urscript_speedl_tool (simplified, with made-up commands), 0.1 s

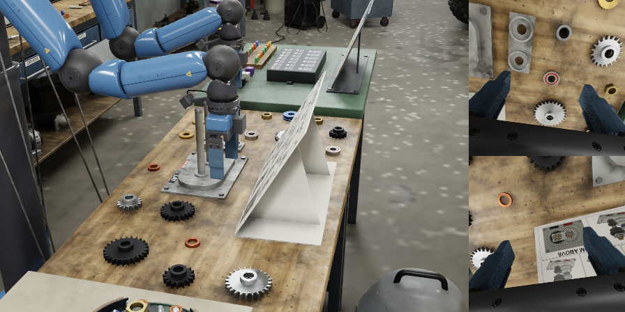R -33 573 1185, 0 100 0, 29 0 96, 94. L -19 573 1683, 0 100 0, 29 0 96, 94. Base. Camera 734, -1 43 91, 100 2 0

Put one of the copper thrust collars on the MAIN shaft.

right: speedl(in_tool([0.000, 0.000, 0.000, 0.00, 0.00, 0.00]), a=5)
right: rq_move(0)
left: speedl(in_tool([0.000, 0.000, 0.000, 0.00, 0.00, 0.00]), a=5)
left: rq_move(0)
set_base([0.043, -0.046, 0.07])
